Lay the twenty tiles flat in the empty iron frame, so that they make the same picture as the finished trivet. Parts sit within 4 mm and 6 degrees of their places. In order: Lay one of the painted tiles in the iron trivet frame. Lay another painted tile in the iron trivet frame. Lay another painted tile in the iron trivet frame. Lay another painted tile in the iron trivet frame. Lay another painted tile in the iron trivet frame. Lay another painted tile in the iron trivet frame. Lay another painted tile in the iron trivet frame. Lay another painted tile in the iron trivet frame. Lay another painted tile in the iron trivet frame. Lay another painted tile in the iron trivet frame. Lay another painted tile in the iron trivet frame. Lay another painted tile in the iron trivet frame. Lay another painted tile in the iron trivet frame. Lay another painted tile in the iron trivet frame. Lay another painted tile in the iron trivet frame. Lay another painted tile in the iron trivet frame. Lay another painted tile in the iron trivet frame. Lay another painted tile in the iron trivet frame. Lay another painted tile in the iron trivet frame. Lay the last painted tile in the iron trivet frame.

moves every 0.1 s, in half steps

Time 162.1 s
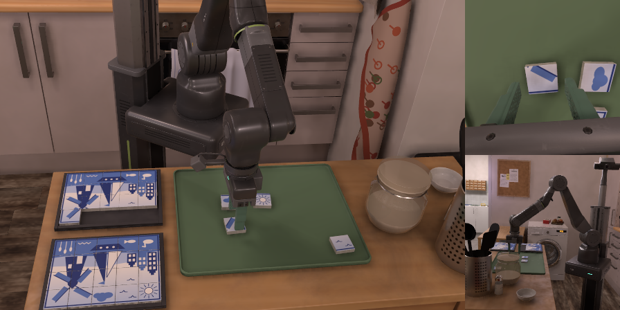C536 R513697458500600500481500598054e507575526

hold
R497498504
hold
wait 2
R498512502
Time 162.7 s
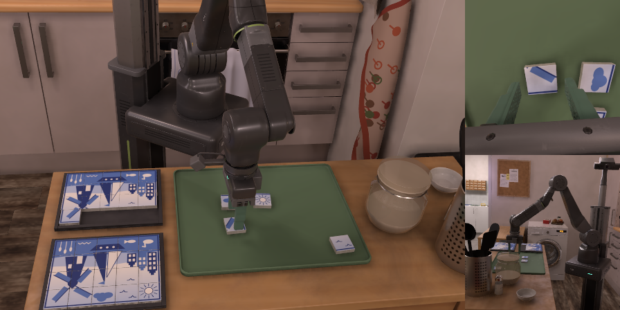C536 R512697459500600500481500598054e507575526

R498524502500498500500
R498522500
R500514500498500500483
R500506502
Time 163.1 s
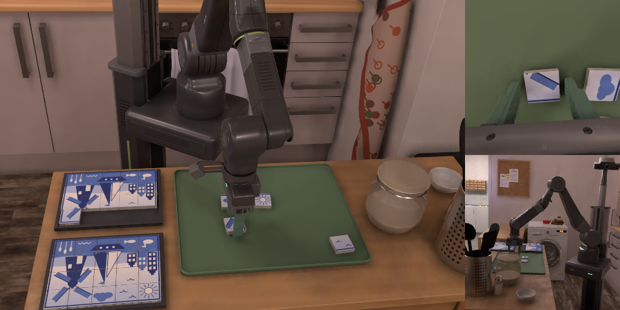C536 R512702458500600500480500598054e508577523

hold
hold
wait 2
R500496502
R497482504
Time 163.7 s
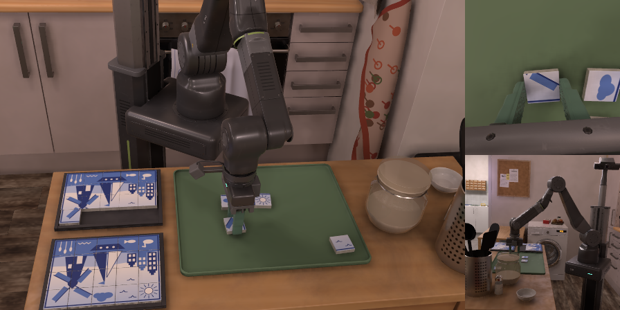C536 R512701458500600500480500598041e507576524

R490468503500502500500
R467470503500516500500
R443478504500534500500
R417484504500550502500
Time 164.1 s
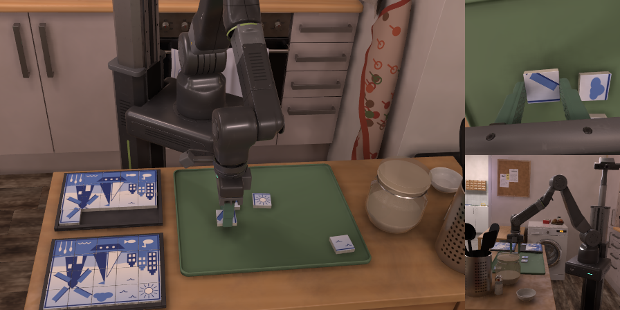C536 R505696459500600500493500600041e503574526

R396486505500562502500
R382490505500572502500
R374492506497576504500
R370496506497578504500
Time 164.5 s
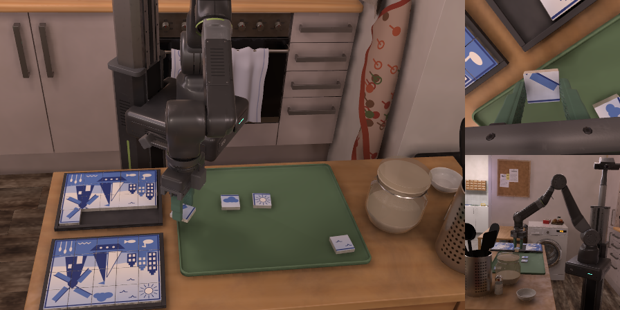C536 R480694459498600500544501590041e492572527

R370498506497580504500
R370500506497580504500
R374502506497576504500
R386506506497568504500
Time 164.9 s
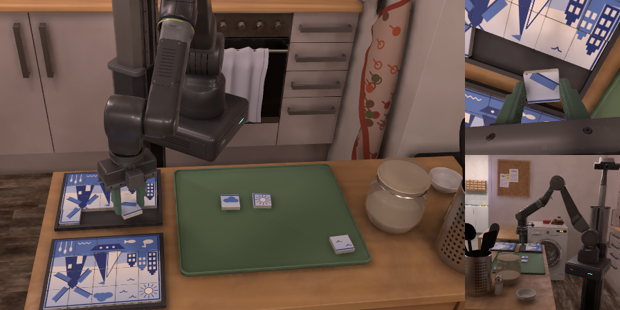C536 R451694460497600500587503548041e479574525

R404508504497558504500
R431512502497544504500
R457514502498528502500
R479510503498514502500
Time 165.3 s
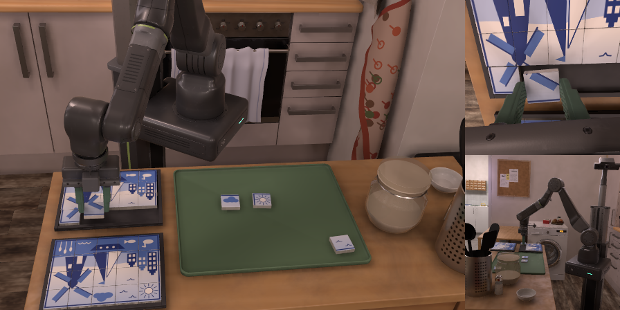C536 R435697460495600499599505516041e470577522

hold
R502498500500500500500
hold
hold
